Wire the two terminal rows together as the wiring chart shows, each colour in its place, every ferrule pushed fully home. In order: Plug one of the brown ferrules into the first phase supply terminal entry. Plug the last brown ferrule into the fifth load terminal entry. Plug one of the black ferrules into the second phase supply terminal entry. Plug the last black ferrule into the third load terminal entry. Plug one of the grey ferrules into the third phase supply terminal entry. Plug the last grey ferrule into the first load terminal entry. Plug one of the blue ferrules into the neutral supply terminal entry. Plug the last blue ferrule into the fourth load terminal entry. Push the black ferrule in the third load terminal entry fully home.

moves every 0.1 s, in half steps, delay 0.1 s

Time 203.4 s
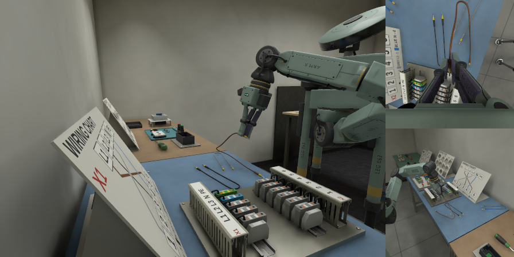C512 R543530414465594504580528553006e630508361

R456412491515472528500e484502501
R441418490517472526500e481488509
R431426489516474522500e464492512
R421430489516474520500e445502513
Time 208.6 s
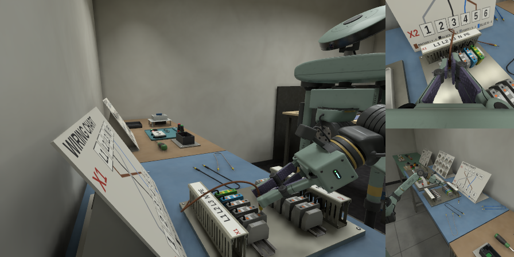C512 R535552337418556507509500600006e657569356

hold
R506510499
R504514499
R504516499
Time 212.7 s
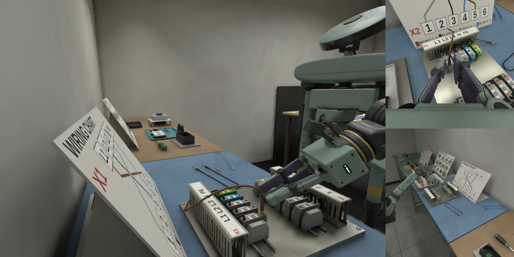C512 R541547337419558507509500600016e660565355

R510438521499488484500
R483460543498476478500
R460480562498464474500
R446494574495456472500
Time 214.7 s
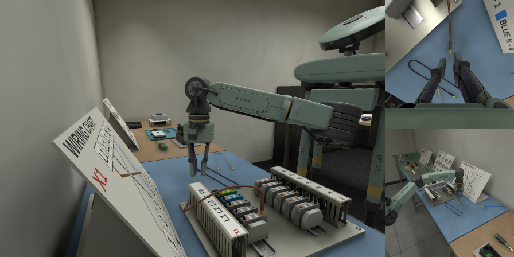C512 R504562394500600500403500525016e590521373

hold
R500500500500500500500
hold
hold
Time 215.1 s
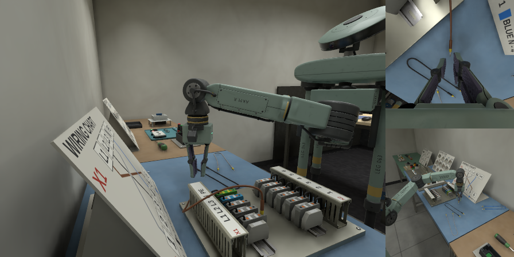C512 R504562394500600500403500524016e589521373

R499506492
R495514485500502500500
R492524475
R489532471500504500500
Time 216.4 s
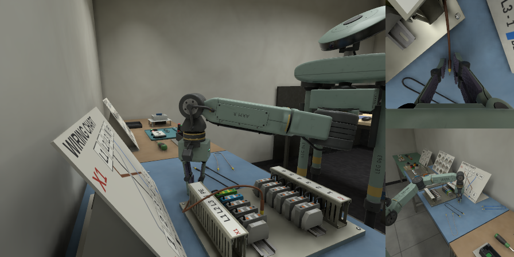C512 R501572386500600500404500527016e589527372

hold
hold
hold
hold
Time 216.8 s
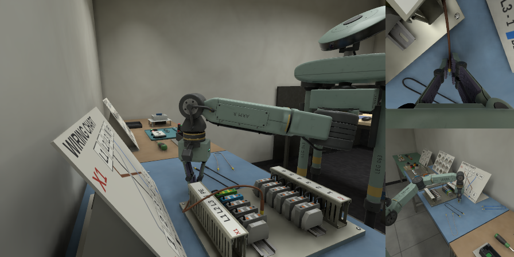C512 R501572386500600500404500528006e589527372

hold
hold
R500490500
R498478498498500502500
R495462497497504507500
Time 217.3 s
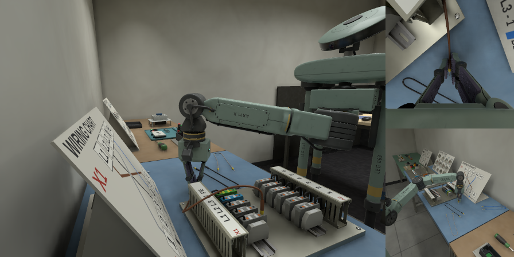C512 R501571386500600500404500528006e589526372

R494448491494508513500
R489438484490512522500
R482432477487518529500
R479434473483522533500
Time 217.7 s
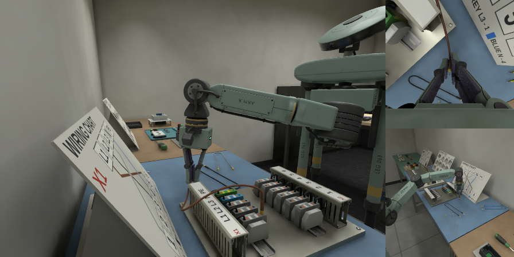C512 R499559383487599494407490535006e594520370

R479434469478524538500
R482434465478526536500
R483430458477528530500
R488428455476528524500
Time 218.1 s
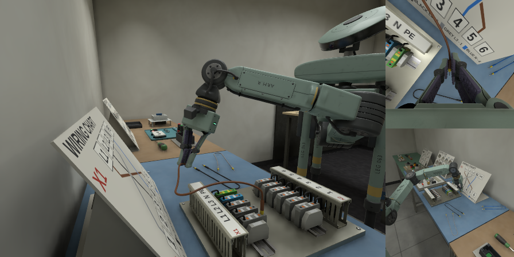C512 R495544376460590484420474555006e604515366

R496426454475528520500
R515434459476526514500
R535444466477526510500
R557464480479522506500
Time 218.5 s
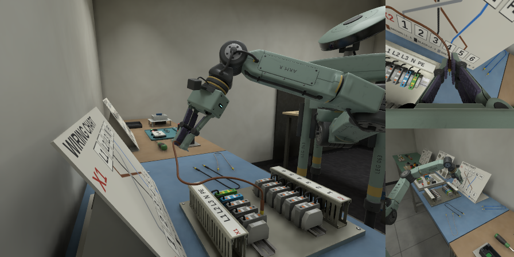C512 R496529367445581479437477574006e615512363

R578482491482520503500e580508472
R591494501486518500500
R600504503486518498500
R601512507487516498500
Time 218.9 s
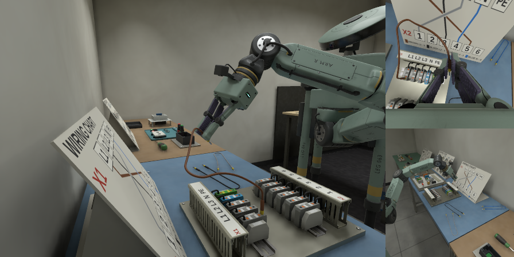C512 R514525365439576476450487586006e635514357

R599518508487514498500
R596526506488512500500
R594534506490510502500
R580544505490510504500
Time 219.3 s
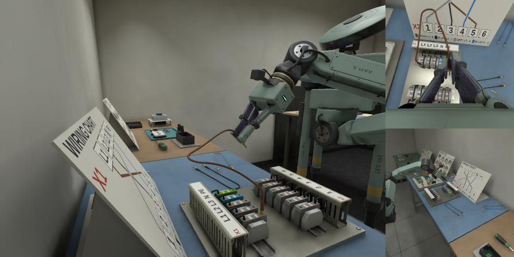C512 R536529367436572475459496591006e657522356

R561556502491508506500
R535562500493504509500
R512564498494502511500
R497556496495502509500
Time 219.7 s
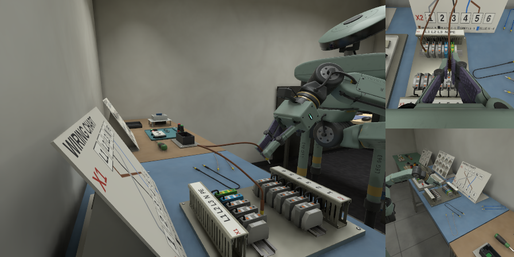C512 R547541367430566473464500593006e670535356

R489546496
R489530496498500502500
R491516497
hold
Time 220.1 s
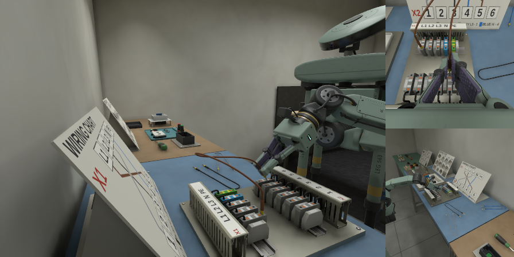C512 R545550366427563472465500594006e670540356

R500502500
hold
hold
R500506500
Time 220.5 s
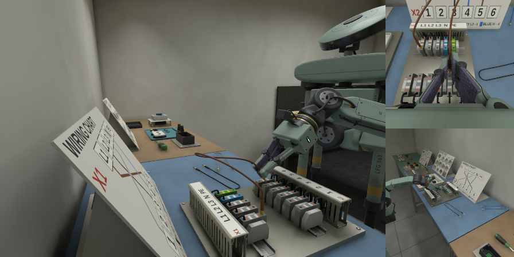C512 R545550366427563472465501594006e670540356

R500512502
R500516502500500502500
R500514500
R500510500
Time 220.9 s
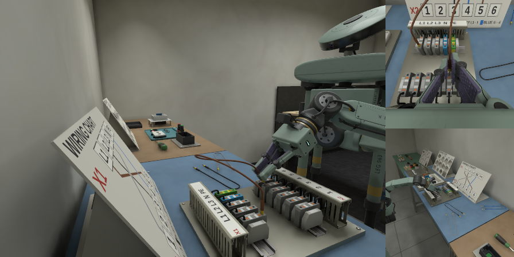C512 R544552366427562472465500594006e671542356

hold
R502508502
R507508503
R511508504
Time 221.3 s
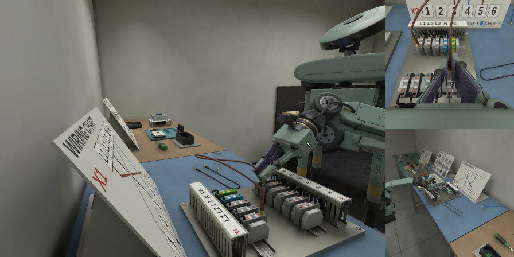C512 R545552366426561472465500594006e672543356

R513508506
R515506508
R515506508
R515506508
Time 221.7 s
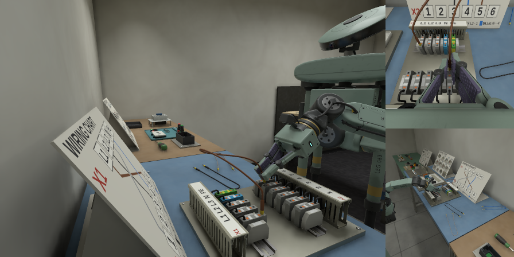C512 R547552367426561472465500593007e674544357

R514506508
hold
hold
R502502502502500498500
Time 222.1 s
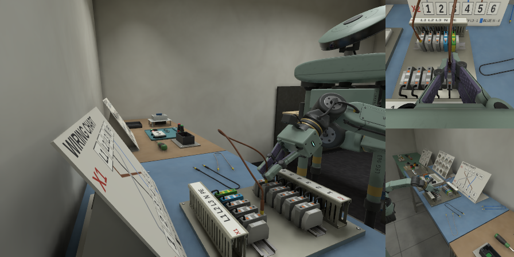C512 R548553367426562472464500593006e675543357

hold
hold
hold
hold
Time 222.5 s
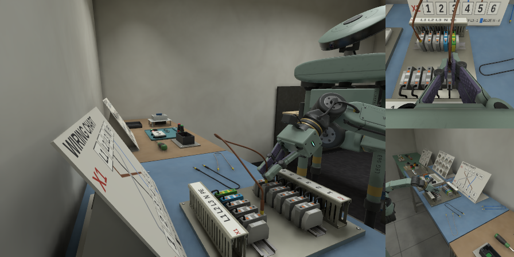C512 R548553367427562472464500593006e675543357

hold
R502504502
hold
R502508502
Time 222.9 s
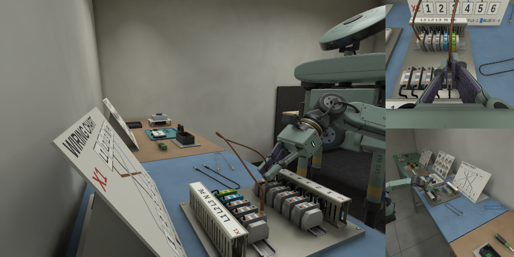C512 R548553367426562472464500593006e675544357

R502512502
R502516502
R500520502
R500524502
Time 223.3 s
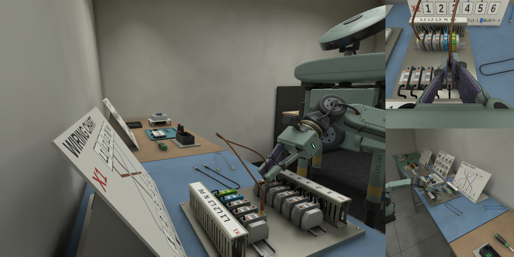C512 R548554367426561471464500593006e675545358

R500524502
R502524502
R500528502
R500530502
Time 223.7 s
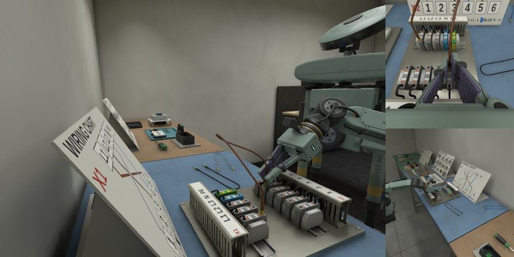C512 R548555367425560471464500593006e676546358

R500532502
hold
hold
R500520502
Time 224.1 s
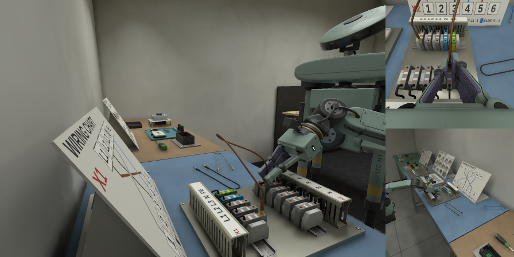C512 R549555367425559471464500593006e676547358

R500508502
R500502502
R500496502
hold
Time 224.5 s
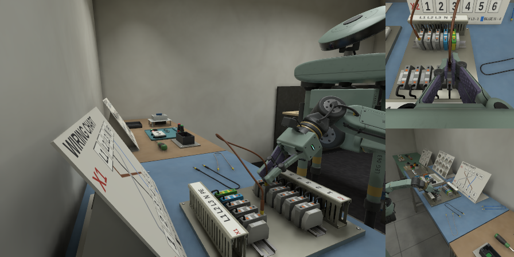C512 R548555367427562472464500593006e675545357

hold
R500500500
hold
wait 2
R500500500500500500514
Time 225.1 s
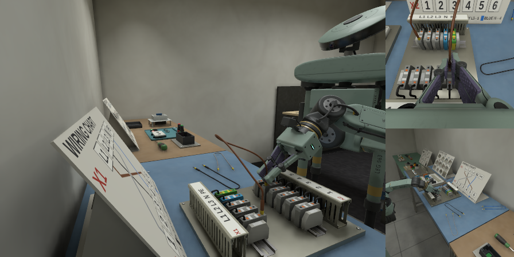C512 R548555367427563472464500593006e675544357

R500500500500500500510
hold
hold
hold
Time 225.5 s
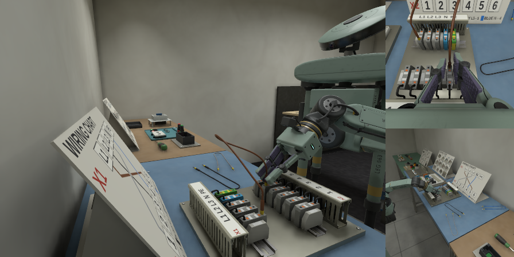C512 R548555367427563472464500593016e675544357

hold
R507490505
R515478508
R524460512502498498500
R525450518505496495500
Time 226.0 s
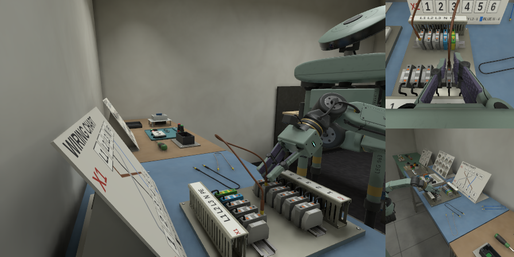C512 R551551368427563472464500593016e676541358

R514452534515490493500
R495462552525484492500
R469482570535474494500
R451502581542464497500
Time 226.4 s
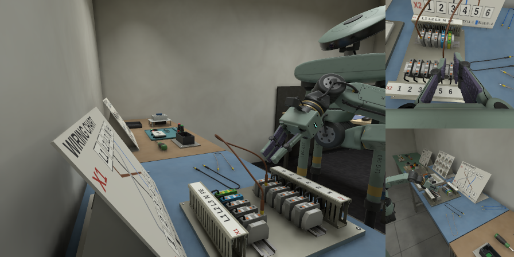C512 R552542378433570475455489589016e667529356

R443514585542460499500
R441516585543458501500
R441518585541458503500
R439520585539456505500
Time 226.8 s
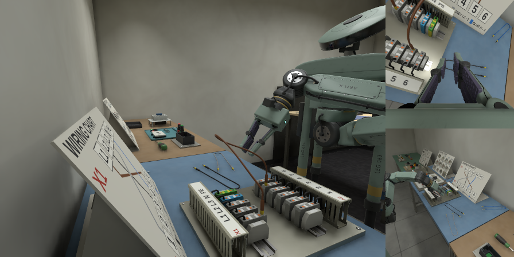C512 R539545396440577479431464563016e643517356

R443522581535454504500
R446524574534456498500e379502519
R449526572535456490500e374516523
R453528569535456482500e384504536
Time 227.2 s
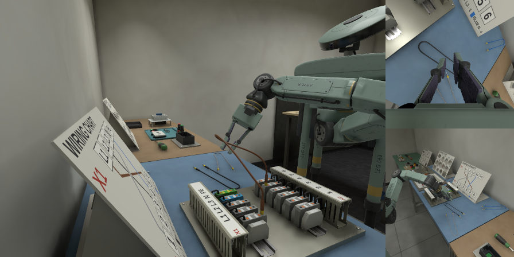C512 R527550413448583482416452525016e617514361

R457526566532456474500
R458526564531456470500
R459528560529456469500
R463528555525456467500
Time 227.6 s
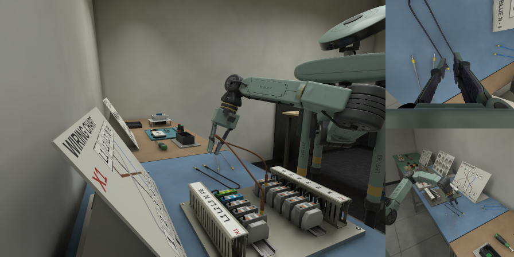C512 R517556427471595489406469485016e595513372

R468526550521458468500
R473526545517460471500e438504553
R481518530511470480500e462500539
R489510516506482489500
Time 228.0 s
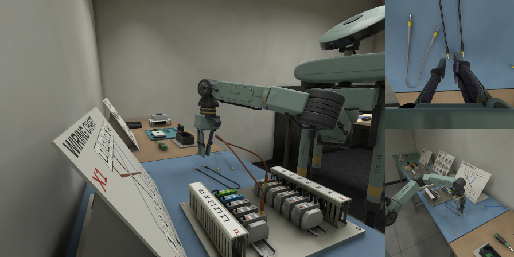C512 R510562438496600498412496453016e582514383

R495504507503492493500
R498502502
hold
hold
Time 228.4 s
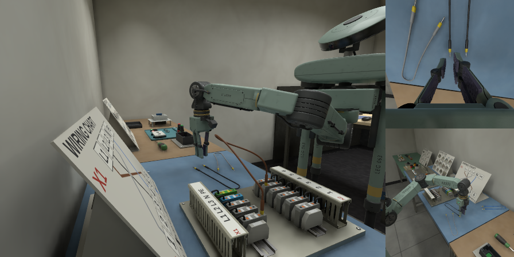C512 R509562439501600500415501448016e580515385

R503506493
R508512486
R514524477
R518532473500498500500
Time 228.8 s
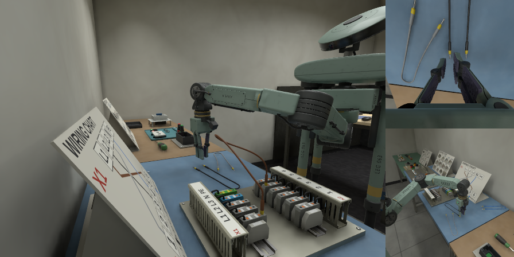C512 R511564437500600500414500448016e582516382

R516534475
R515530479
R508522486
R503514493
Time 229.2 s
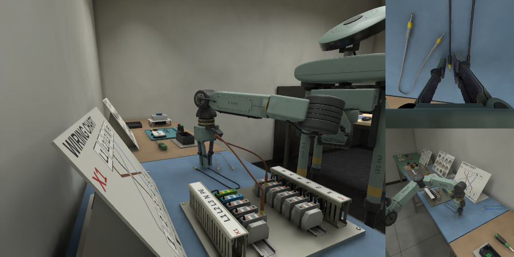C512 R514571432500600500415500448016e586519377

hold
hold
R500502500500500500484
hold
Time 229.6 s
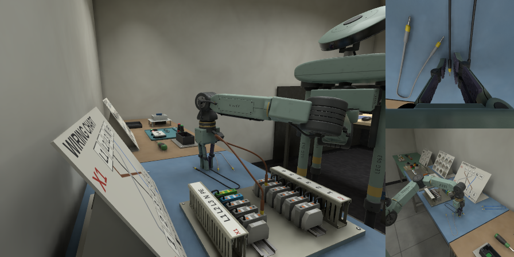C512 R514572432500600500415500448016e586519377

hold
hold
hold
hold
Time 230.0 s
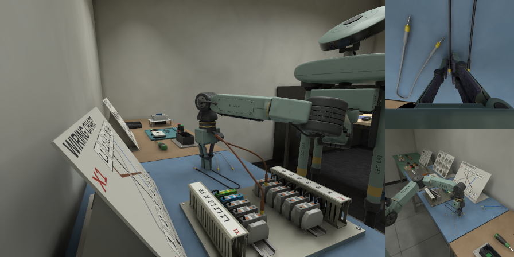C512 R514572432500600500415500448006e586519377

hold
hold
R500492500
R500478500500502500500
R500460500501506504500
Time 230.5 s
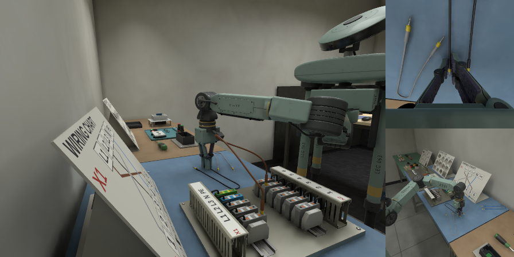C512 R514570432500600500415500448006e586518377

R500446500499512508500
R502434498498522513500
R500424498499532516500
R500422498497538521500e524484488
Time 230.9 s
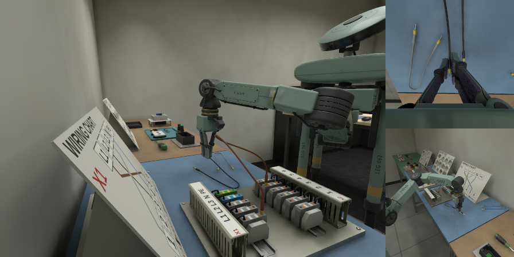C512 R514556432491600500408491463006e590512377

R502424498495542521500
R501424496494544523500
R500422498492544526500
R499424496490542526500
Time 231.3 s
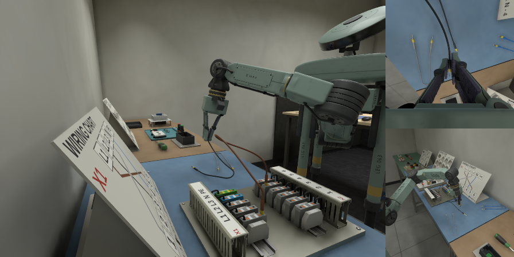C512 R514539431473596502404473495006e596509374

R499428496488542524500
R502426498486544525500
R503428495484542523500
R507432491481542521500
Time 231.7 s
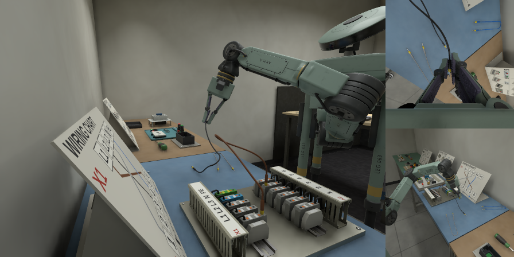C512 R515523430457590503414458529006e601506372

R508438488479542520500e518500489
R512440486477542520500e516504489
R513444484477540518500
R513446484474538517500
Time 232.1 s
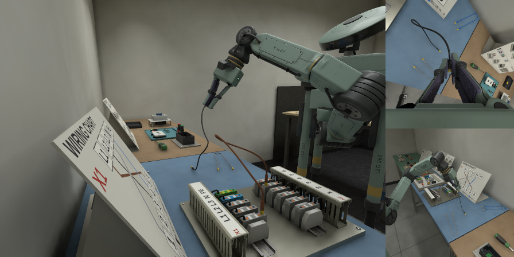C512 R517509427445583504435454560006e605506370

R513444484473540519500
R513446484473538519500
R513452480472536517500
R513464471472534517500
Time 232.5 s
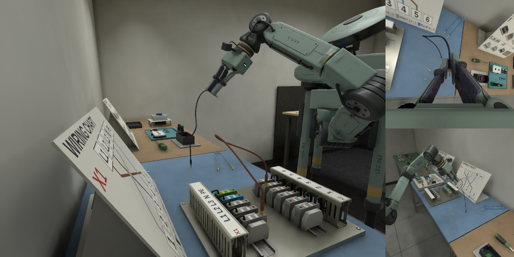C512 R520498423435576505462462585006e610506368

R513482459476528514500
R513506445482522511500
R511528431483518509500
R509546421487514508500e536574459
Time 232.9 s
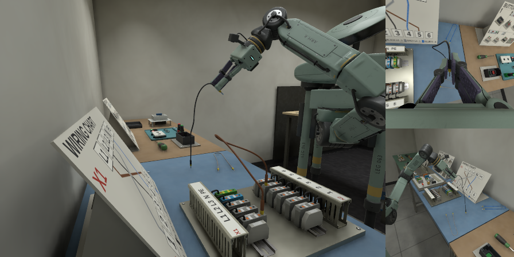C512 R523498412430571506482474595006e617514362

R510556415489512506500
R512560413489510506500
R512560415489510506500
R512560413489510506500
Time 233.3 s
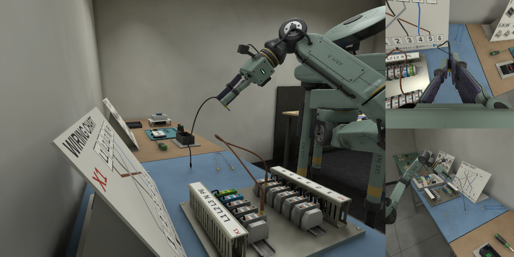C512 R526511393426567506491481598006e627531354

R509560411489510506500
R510560415489510506500
R510562415489508506500
R512564415491508506500
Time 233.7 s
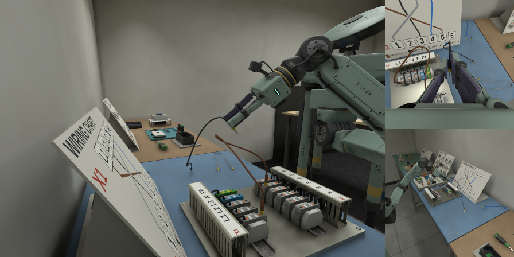C512 R528524374424564507500489599006e637548352

R510566417491508506500e537580504
R509566419491508508500
R509564421491506508500
R506560428491504506500
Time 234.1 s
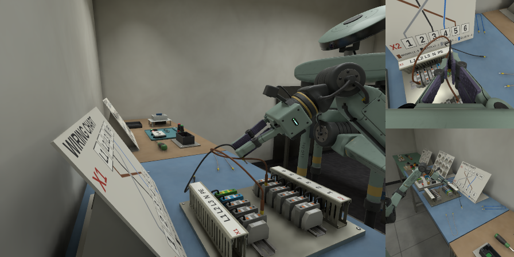C512 R530538357421561507506496600006e644564353

R501556437493504505500
R496546452495502505500
R494536465
R496520478498500502500
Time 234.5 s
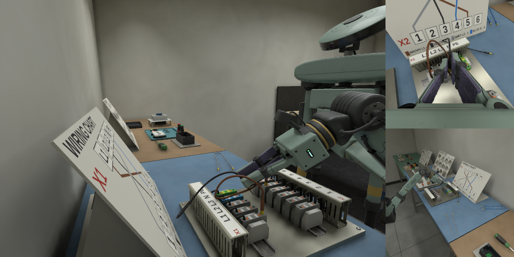C512 R529549346419558507508500600006e646572355

R498510488
R497504496
hold
hold
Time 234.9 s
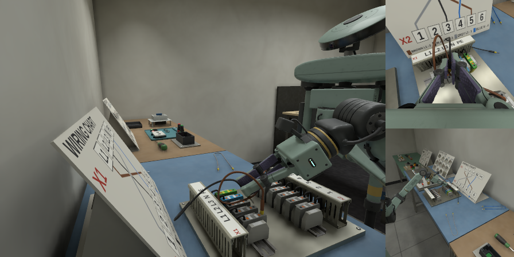C512 R529550344418558507509500600006e646573356

hold
R500506500
R500512500
R500516500
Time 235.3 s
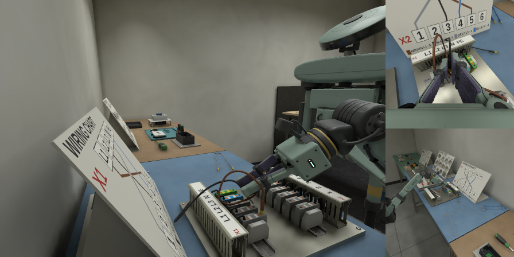C512 R529551344418557507509501600006e647574356

R500516500
R500510500
R500508500
R504508499
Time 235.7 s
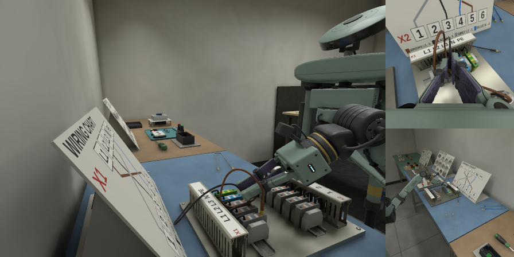C512 R529552344418557506509501600006e647575357

R506508499
R510506500
R514506500
R516504499
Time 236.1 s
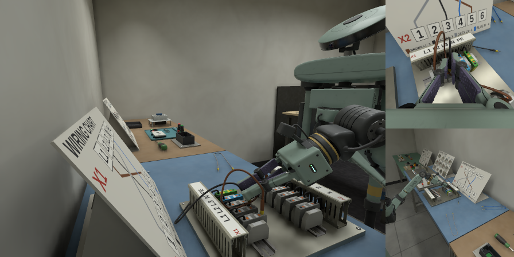C512 R530552344417556506509501600006e648576357

R516506497
R514506500
R514506500
hold
